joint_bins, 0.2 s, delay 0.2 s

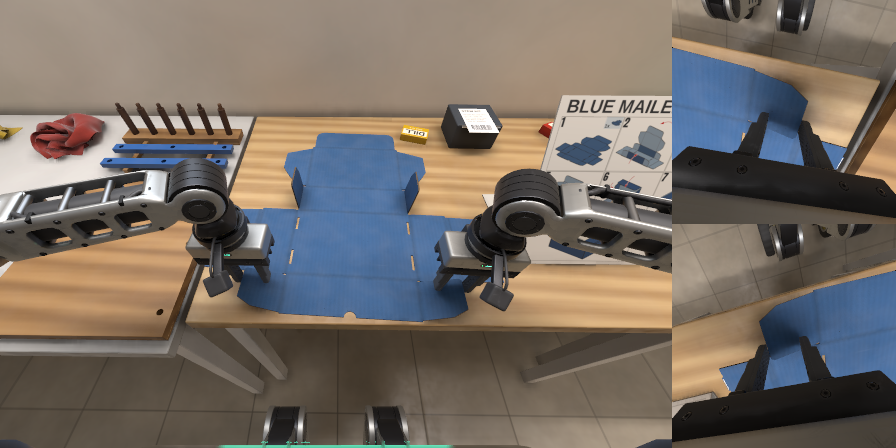R joints 56 60 -78 127 68 -84 69, 325 -206 37, 0 5 -100, 5 100 5, 41. L joints 61 48 -81 121 68 -86 69, 342 151 37, -1 -5 -100, 5 100 -5, 41. Torso joints 407. Base. Head 0 52. Camera 115 0 474, 62 0 -79, 0 -100 0

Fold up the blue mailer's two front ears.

129 129 130 129 130 126 128 93 129 129 130 130 130 126 128 92 128 128 128 128 128 128
